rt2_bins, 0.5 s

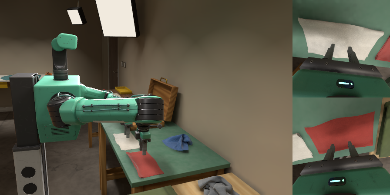R 470 -154 77, 0 0 -100, 3 -100 0, 44. L 443 149 48, -1 0 -100, 5 -100 0, 44. Base. Camera 150 -1209 648, 29 93 -24, 96 -29 3

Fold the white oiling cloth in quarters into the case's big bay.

0 128 128 128 128 128 128 152 128 129 108 128 128 129 152 128 128 128
